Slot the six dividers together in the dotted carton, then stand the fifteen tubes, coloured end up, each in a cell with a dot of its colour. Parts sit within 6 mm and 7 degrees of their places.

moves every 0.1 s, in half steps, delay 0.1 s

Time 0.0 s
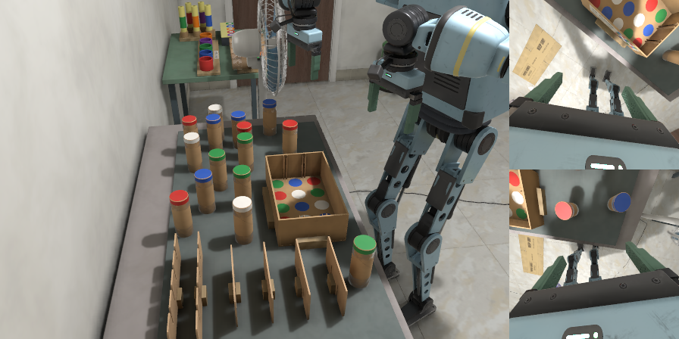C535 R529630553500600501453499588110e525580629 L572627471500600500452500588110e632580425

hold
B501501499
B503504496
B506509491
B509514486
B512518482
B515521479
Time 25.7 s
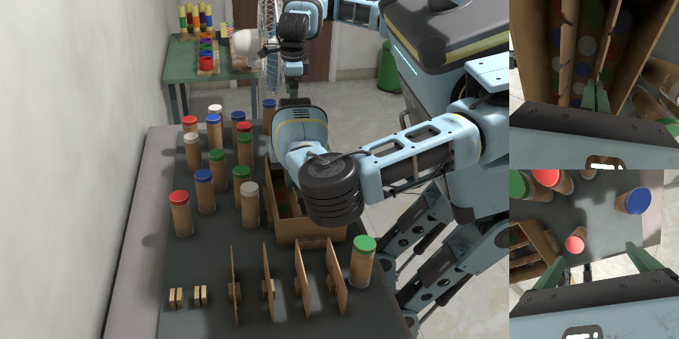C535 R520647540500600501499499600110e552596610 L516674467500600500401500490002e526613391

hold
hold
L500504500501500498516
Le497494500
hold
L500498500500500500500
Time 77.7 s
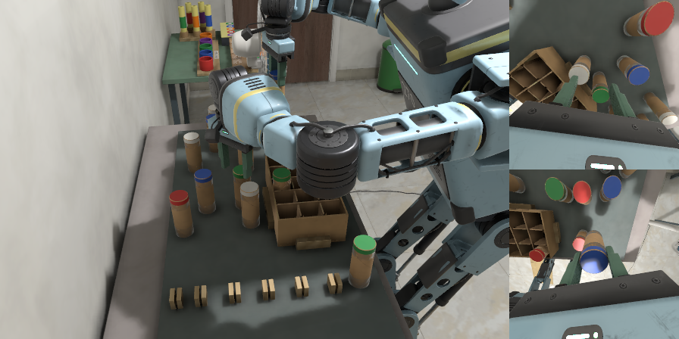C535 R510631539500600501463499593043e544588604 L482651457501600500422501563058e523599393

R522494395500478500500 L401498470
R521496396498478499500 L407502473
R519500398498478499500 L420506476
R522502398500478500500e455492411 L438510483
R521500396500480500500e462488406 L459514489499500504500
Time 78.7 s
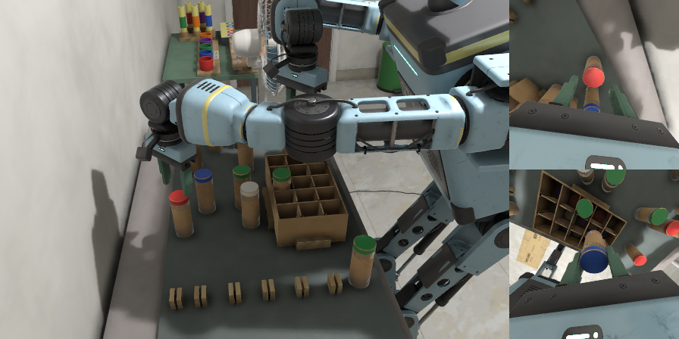C535 R521629478500600501427499568043e519583554 L449655447500600500422500563058e519598416

R508538460
R503546484
R500544497
R499534502
R500520500
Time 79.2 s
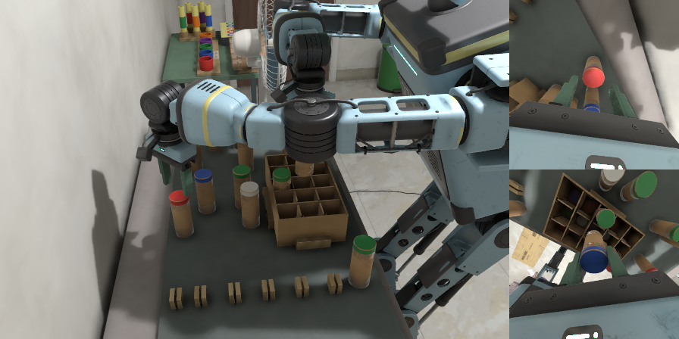C535 R523637468500600501423499564043e518588544 L449655447500600500422500563058e519598416

R500508500
R500504500
hold
hold
hold
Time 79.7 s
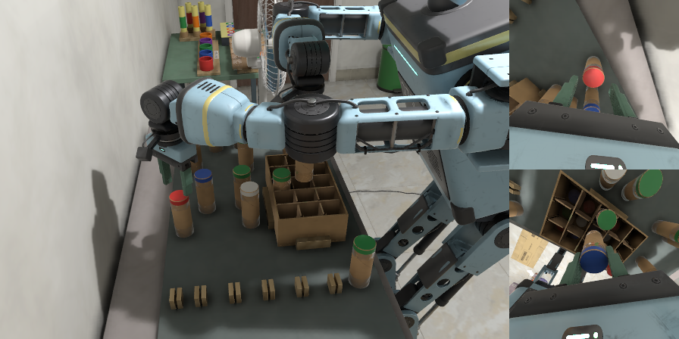C535 R523642468500600501423499564043e518590544 L449655447500600500422500563058e519598416

R497510500 L501512498
R496522499 L500524497
R497530497e499510502 L500538497
R498536499 L500544500
R500548500 L501540498
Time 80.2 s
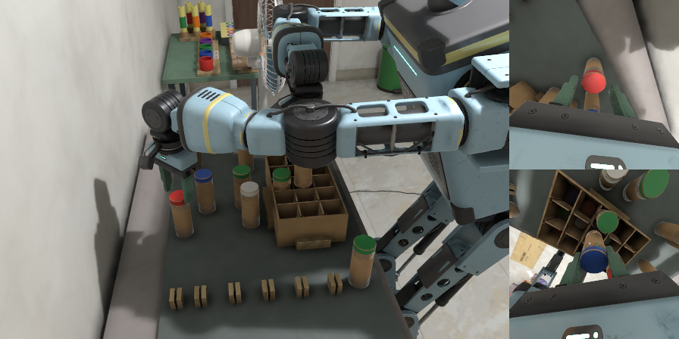C535 R522647468500600501423499564043e518592544 L449661447500600500422500563058e519600416

R500560500 L498528499
R500564500 L500514500
R500560500 L500506500
R500546500
R500530500
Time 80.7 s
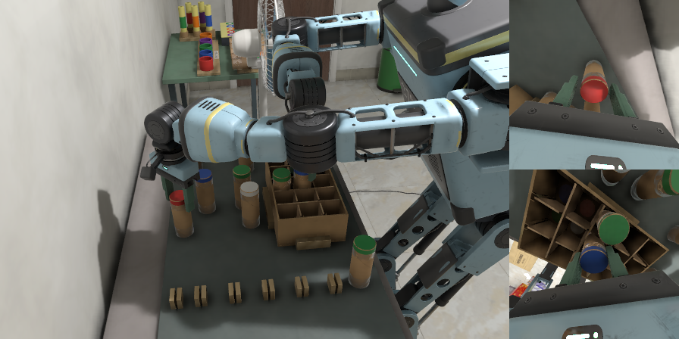C535 R523663468500600501423499564043e518601544 L449667447500600500422500563058e520604417

R500514500
hold
hold
R500504500500500500515 L500500500500500500481
hold
hold
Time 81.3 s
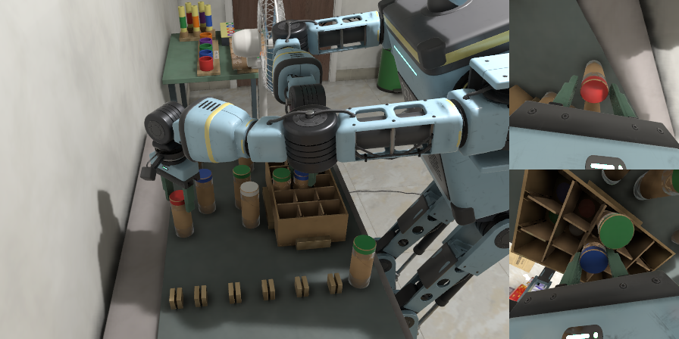C535 R523665468500600501423499564043e518603544 L449667447500600500422500563056e520604417

hold
R500496500 L500496500
R500482500 L500482500500500500495
R500464500e499474502 L500464500
R499448502e497464503 L506434500
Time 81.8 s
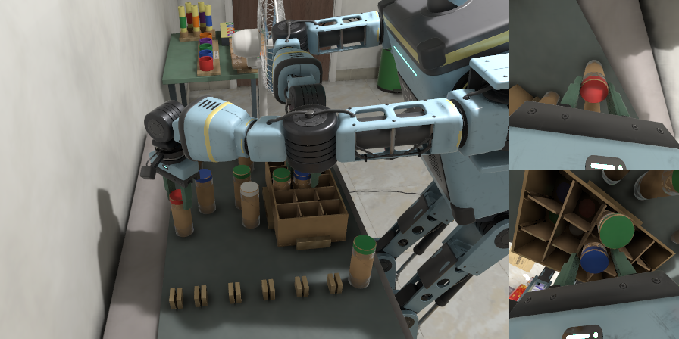C535 R523665468500600501423499564058e518603544 L449666447500600500422500563043e520603416

R493440508 L513408500
R477450530 L533404499
R456466554 L554410499
R441484571 L574430497
R433494577 L589448498
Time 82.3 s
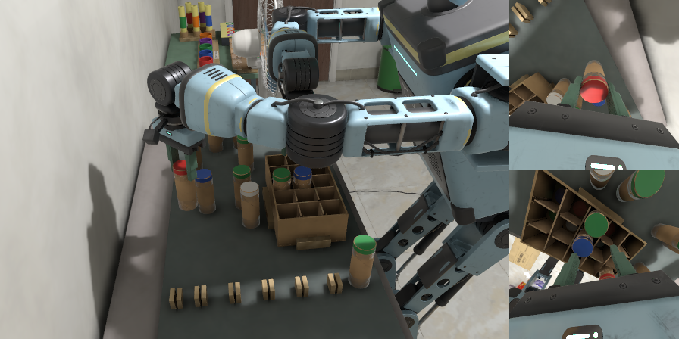C535 R517651474500600501423499564058e518595551 L456643446499600500422500563043e520593404

R430498582 L599464495
R430500582e516494567 L606474494
R428500583e517492560 L609486496
R428498583 L610492497
R430500585 L612500496
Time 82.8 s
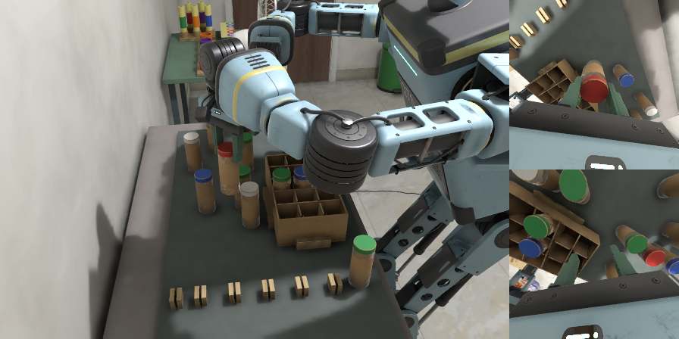C535 R498650497500600501423500564058e522594570 L483632445498600500422499563043e527590383

R428500583 L612502496e526498454
R430500582 L612502496e525496458
R431500583 L610502497e522498466
R431500583 L610508497
R430498582 L608512498
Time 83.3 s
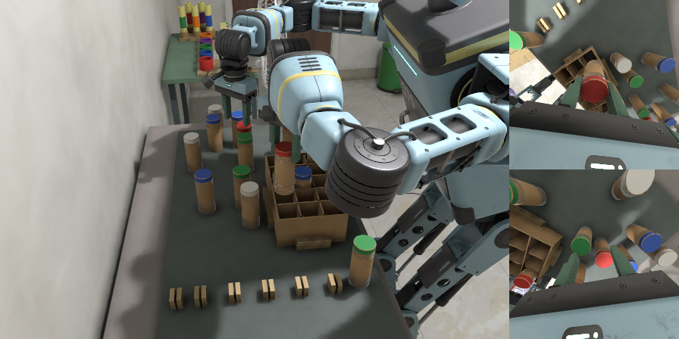C535 R479651520500600501423500564058e527595580 L513632443499600500422499563043e533590370

R433502577 L600522497
R441508568e500498500 L586532498
R457512550e498498496 L555536500
R474514530 L527534499
R487516512 L510526501
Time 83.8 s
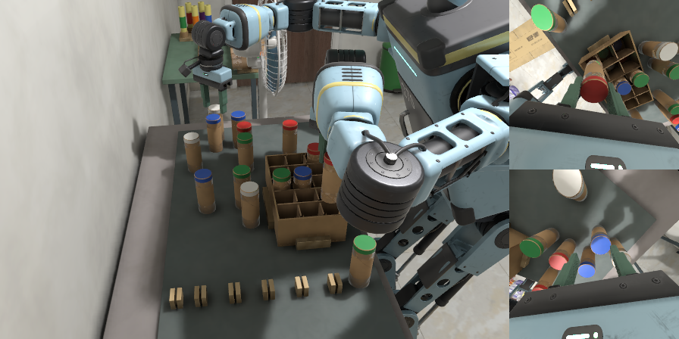C535 R463652540500600500423500564058e527595582 L537638443499600500422499563043e536593366

R496514502 L502516501
L500506500
L500502500
hold
hold
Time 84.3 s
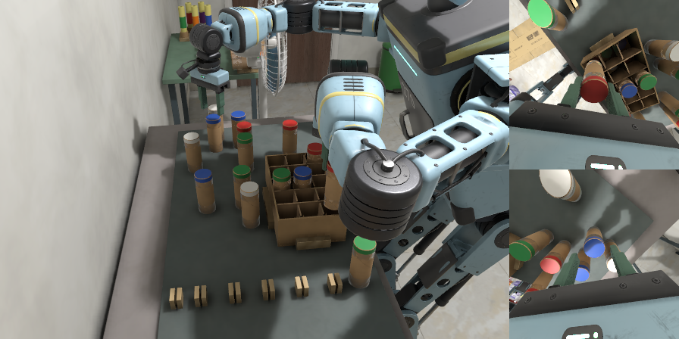C535 R461654541500600501423500564058e527596581 L538642442500600500422500563043e537595366

R500512500 L500510500
R502524501 L500520503
R502538501 L500530503
R500546500 L500536500
R498542499 L498550499
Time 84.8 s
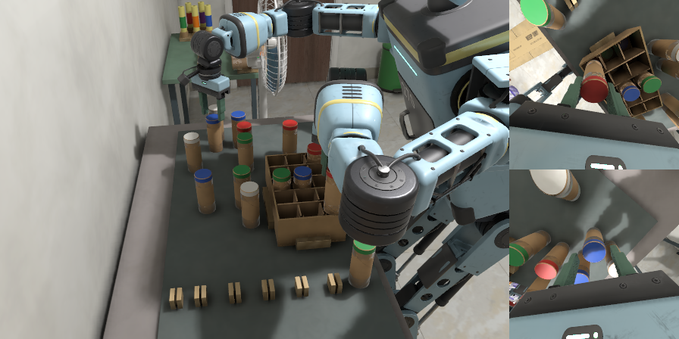C535 R462661542500600501423500564058e527598581 L538648443500600500422500563043e536598366

R498528499 L498560499e504528498
R501514498 L500560500
L500554500
R500498500 L500542500
L500528500
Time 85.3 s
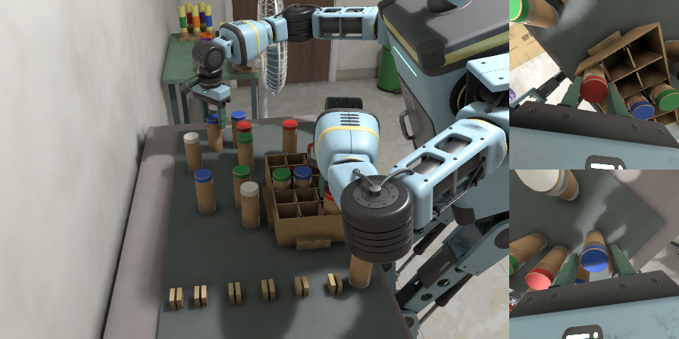C535 R462666541500600501423500564058e527602581 L538662443500600500422500563043e538606366

L500514500
hold
hold
R498500499500500500481 L500504500500500500515
hold
R500500500
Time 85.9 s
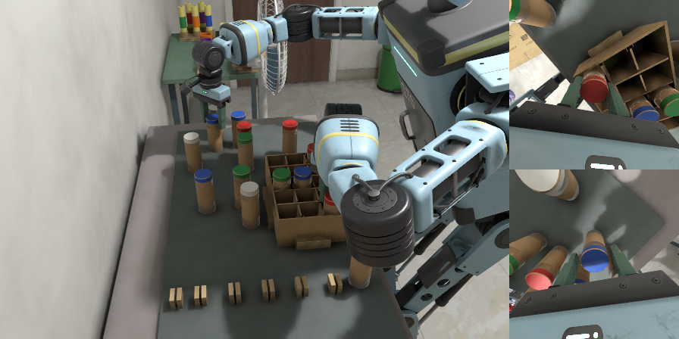C535 R462666541500600501423500564058e527602580 L538665443500600500422500563050e538608366

hold
hold
R500500500500500500495
R500492500 L500490500
R500476500 L500476500
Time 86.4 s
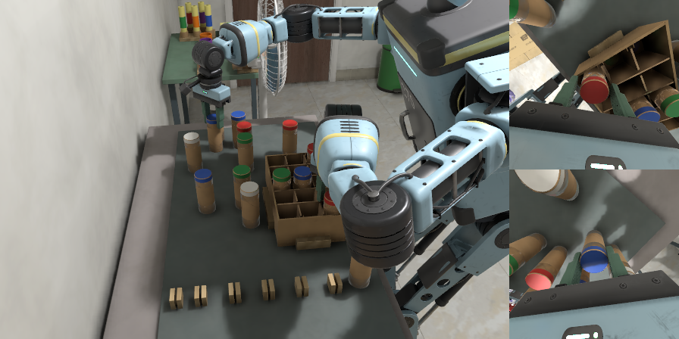C535 R462666541500600501423500564043e527602581 L538665443500600500422500563058e538608366

R500450500e500470503 L500454500
R500424500e502458504 L498428499
R503404497e502454504 L482422500
R509402492e500456503 L453436499
R522408477e503458503 L423458497
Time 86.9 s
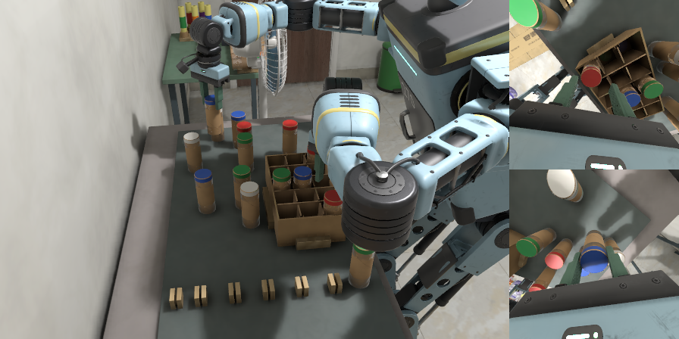C535 R462647541500600501423499564043e527594581 L535649443500600500422499563058e537600366

R541422456e504464501 L405478497
R555442439e503472500 L398490496
R563464430e501484498 L393498495
R568478424e498490493 L392500497
R569484422e495488485 L392500497
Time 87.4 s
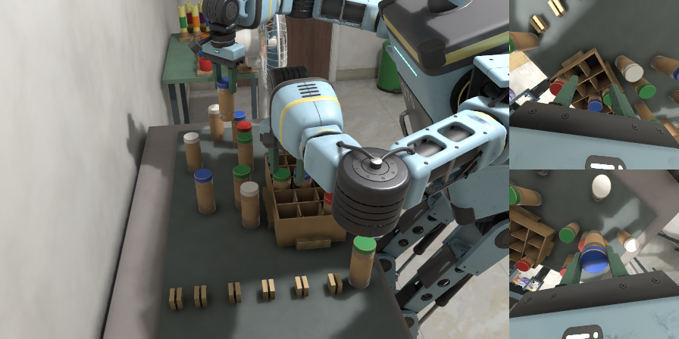C535 R475631526499600501423499564043e528585582 L508645442500600500422500563058e534596369

R571494424e491492479 L398502496
R571500421e488496474 L408506497
R571500421e486496467 L426512497
R571500421498500499500e486494461 L452516498
R572500422 L477516499
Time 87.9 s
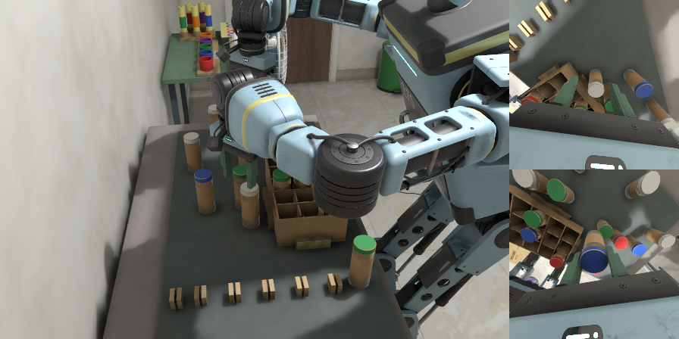C535 R495629504499600501423499564043e525583575 L484646441500600500422500563058e529596378

R572502422 L493516499
R571500421 L497510500
R569500422 L500504500
R569500422e488490431
R571500424e492484427
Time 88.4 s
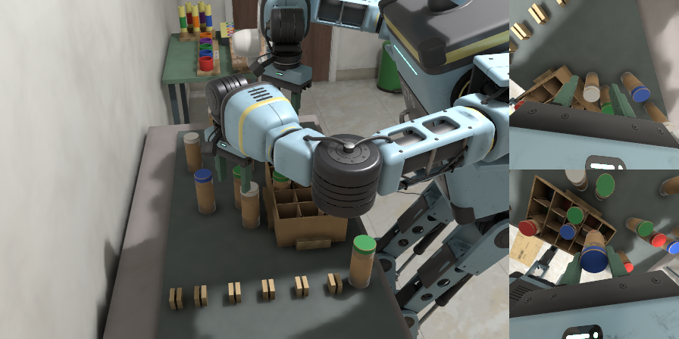C535 R514629482500600501423499564043e521582560 L482649441500600500422500563058e528597380

R572500422
R571500421
R565504427
R558510436
R543522453
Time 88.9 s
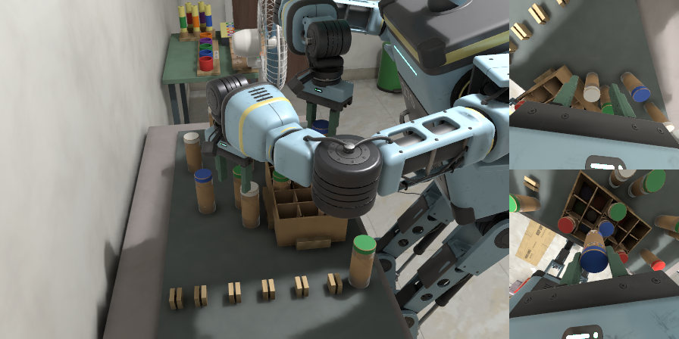C535 R533630461500600501423499564043e519579539 L482649441500600500422500563058e528597380

R524540476
R507546492
R500542500
R499530502
R500518500
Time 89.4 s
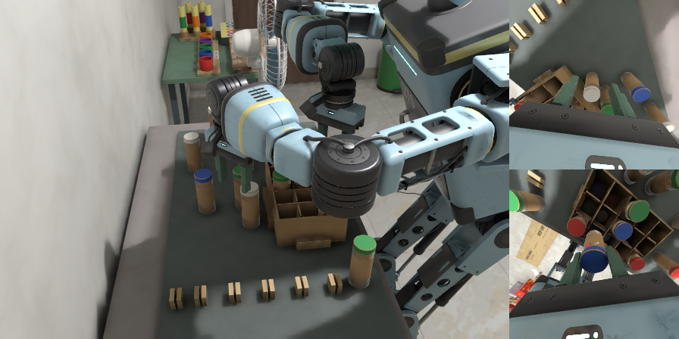C535 R537640456500600501423499564043e519584531 L482649441500600500422500563058e528597380

R500508500
R500502500
hold
hold
R498510499e500498500
R497522497
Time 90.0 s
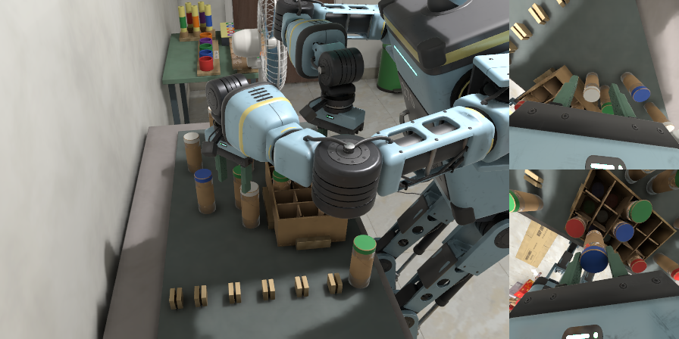C535 R537642456500600500423499564043e519585531 L482649441500600500422500563058e528597380

R498530499
R500536500
R500548500
R500560500
R500562500
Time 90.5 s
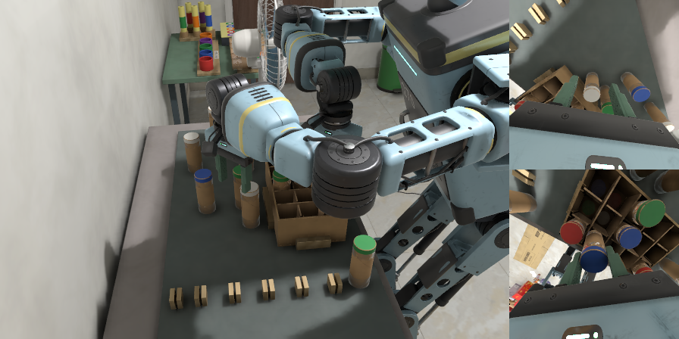C535 R537651456500600501423499564043e519590530 L482649441500600500422500563058e528597380

R498558499
R498544499
R500528500
R502512501
hold
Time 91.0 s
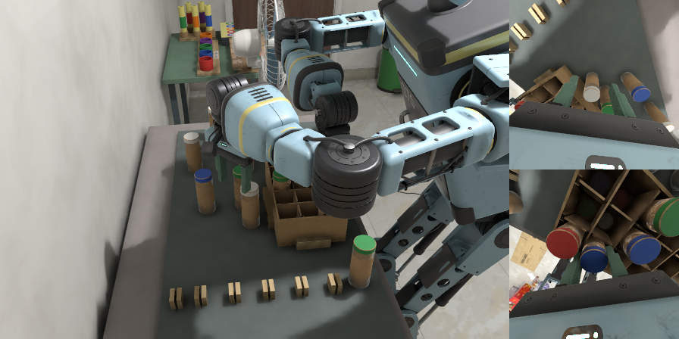C535 R537665456500600501423499564043e519598530 L482649441500600500422500563058e528597380

hold
R500504500501500498515
hold
R500502500500500500500
hold
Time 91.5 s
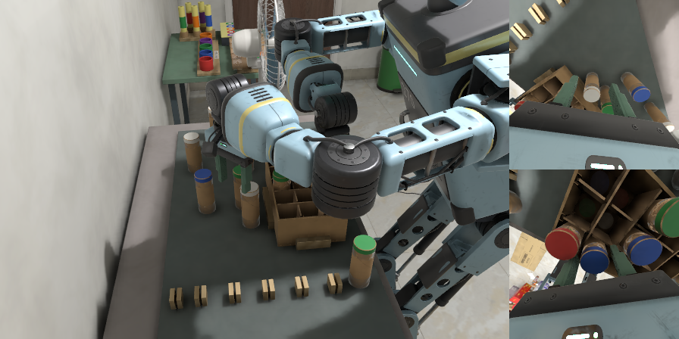C535 R537666456500600501423500564058e519598530 L482649441500600500422500563058e528597380

R500492500e500488500
R500478500
R503460500500498500500
R502444501500494500500
R496444517500488500500
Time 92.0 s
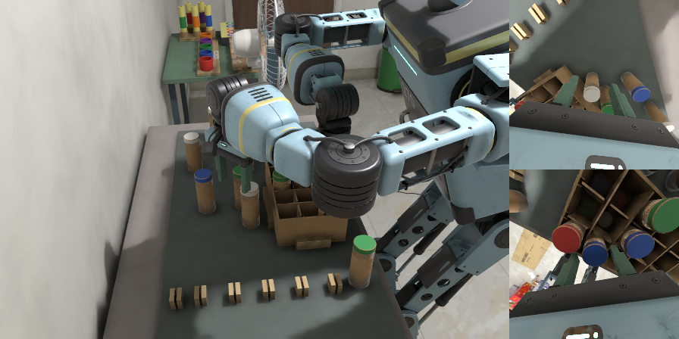C535 R537659456500600500422499563058e519595530 L482649441500600500422500563058e528597380

R489458543500482500500
R482474569500476500500
R477486588500472500500e497486590
R473494598501470498500e503490600 L503496505
R473498598501470498500e511498604 L508490512
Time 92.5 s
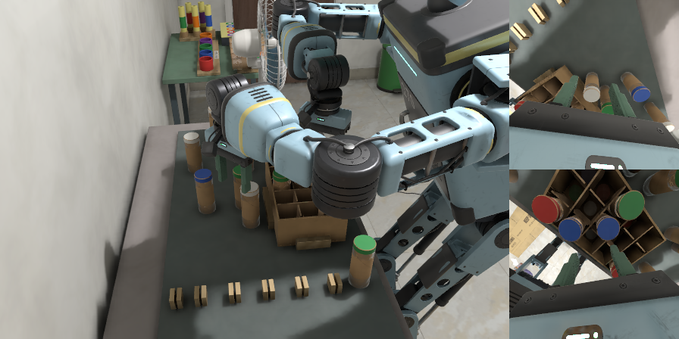C535 R533651473500600500411500545058e518589545 L482649441500600500422500563058e528597380

R473500598500470500500e518498605 L516488527
R475502600502470501500 L530498547
R475500600502470501500 L531510553
R472498600502470501500 L524524542
R472502600501470498500 L516534524
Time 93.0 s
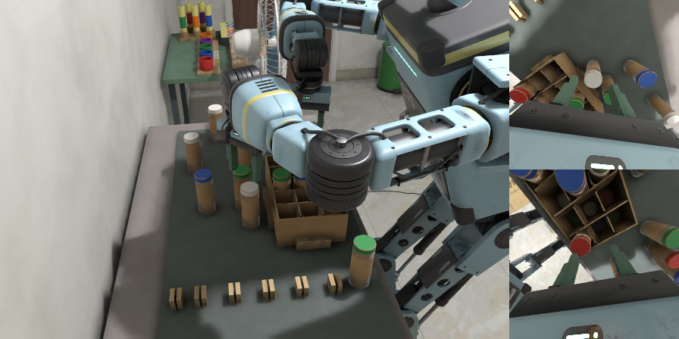C535 R527650498500600500402500520058e524589574 L488648450499600500422500563058e526597384

R473502598501470498500e554500591 L506530511
R476502593502472501500e556498580 L502520504
R479504582502476501500e552502566 L500512500
R485510564503484500500 L500508500
R490516539
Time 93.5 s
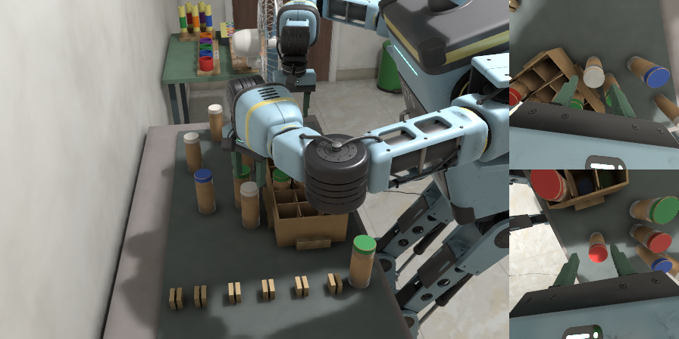C535 R520651526500600500400500492058e539590598 L490655454500600500422500563058e526601386

R494516519500498500500 L498500499
R498512506
R500506500
hold
R500502500
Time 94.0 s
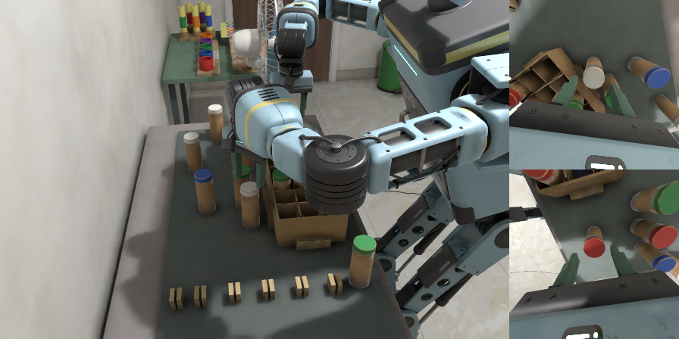C535 R519654529500600500400500490058e543592602 L490655454500600500422500563058e526601386

hold
R500500500
L500506500
L501516498
L501530498
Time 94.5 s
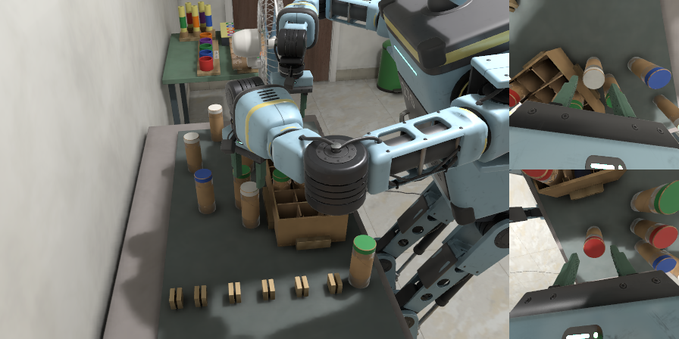C535 R519655529500600501400500491058e543592602 L490656454500600500422500563058e526601386

L500542500
L500544500
L500536500
L500522500
L500508500
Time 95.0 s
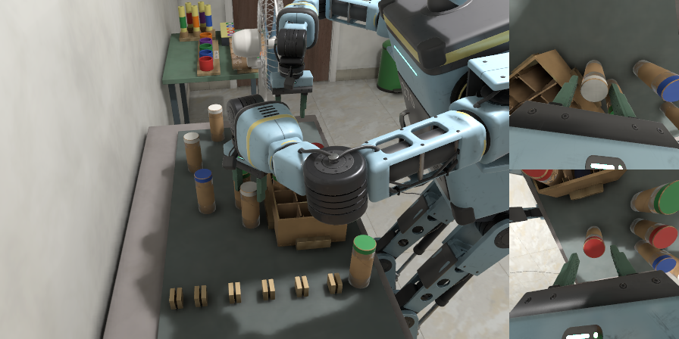C535 R519655529500600501400500491058e542592602 L490666454500600500422500563058e526606386

hold
hold
L500500500500500500481
hold
hold
hold
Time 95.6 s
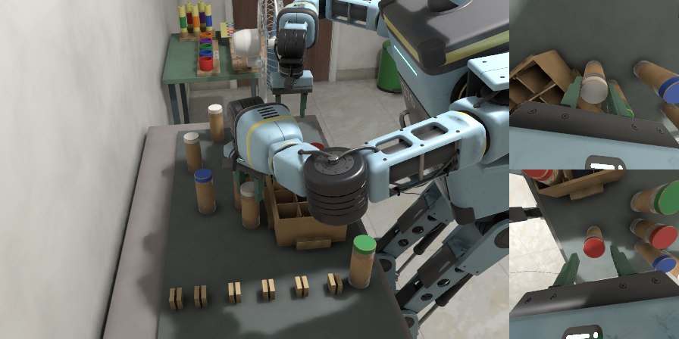C535 R519655529500600501400500491058e542592602 L490667454500600500422500563043e526607386

L500498500
L500484500500500500495
L500464500
L500434500
L504410501
L513396500
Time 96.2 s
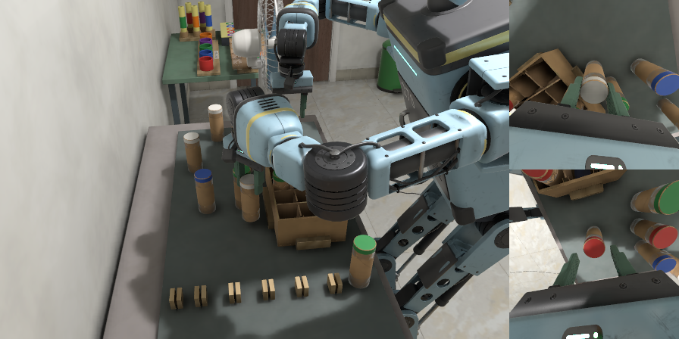C535 R519655529500600501400500491058e542592602 L490659454500600500422500563043e526603385

L526398501
L546408502e505450488
L567424502e509456484
L587452501
L599480501500500497500
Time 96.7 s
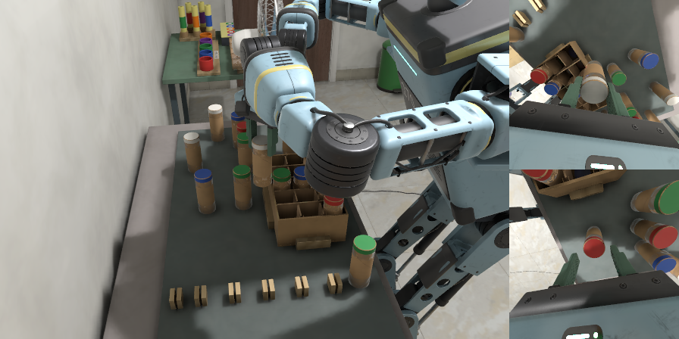C535 R519655529500600500400500491058e543592602 L498635454499600500422499563043e527590383

L598498503
L587508503
L557530504
L527550502
L508552499
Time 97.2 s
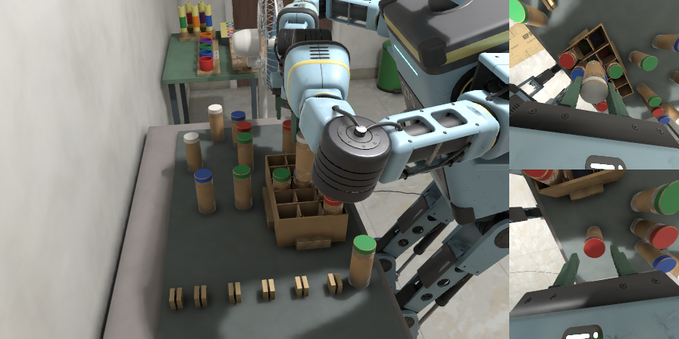C535 R519654529500600500400500491058e543592602 L523633454500600500422500563043e529590379

L500540500
L499526502
L500516500
L500506500
Le500492497
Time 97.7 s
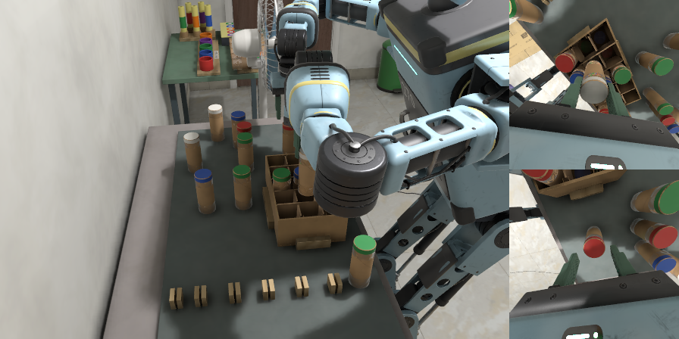C535 R519654529500600501400500491058e543592602 L524642454500600500422500563043e529596378

hold
hold
R500510500 L498510499
R500524500 L497522500
R498538499 L497530500
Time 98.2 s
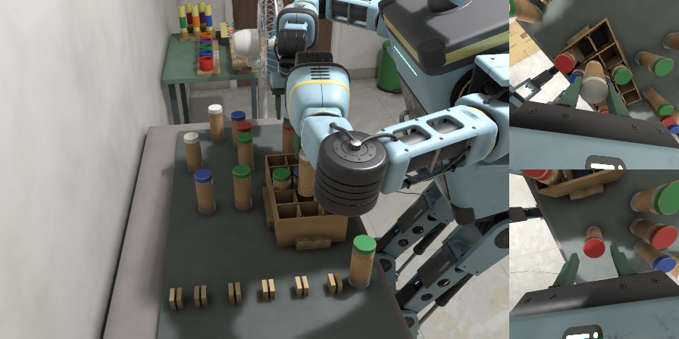C535 R519655529500600500400500491058e542592602 L524643454500600500422500563043e529595378

R497546500 L497536500
R500540500 L500550500
R502528501 L500560500
R500514500 L500560500
L500556500
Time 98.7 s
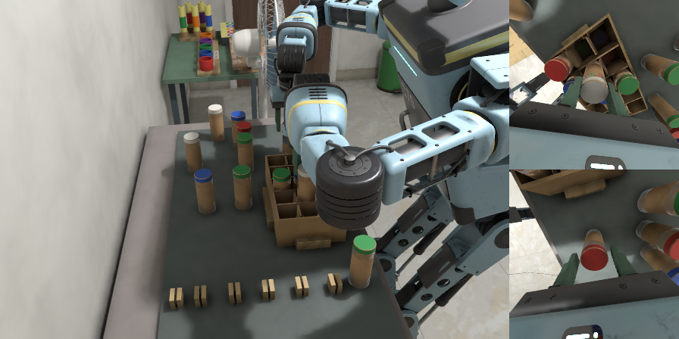C535 R519665529500600501400500491058e542597602 L524655454501600500422501563043e529602378

L500544500
L500528500
L500514500
L500504500
hold
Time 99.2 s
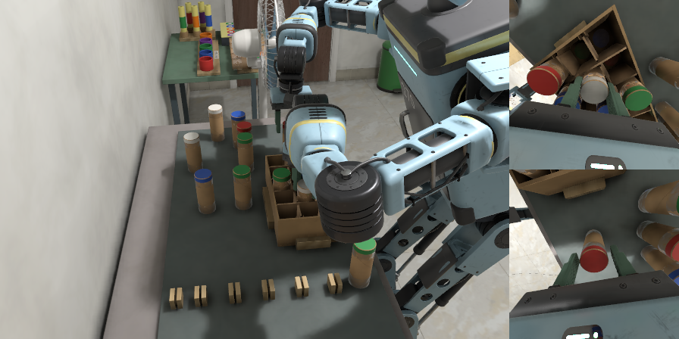C535 R519666529500600501400500491058e542598601 L524665454500600500422500563043e530608378

hold
R500500500500500500481 L500504500500500500515
hold
hold
hold
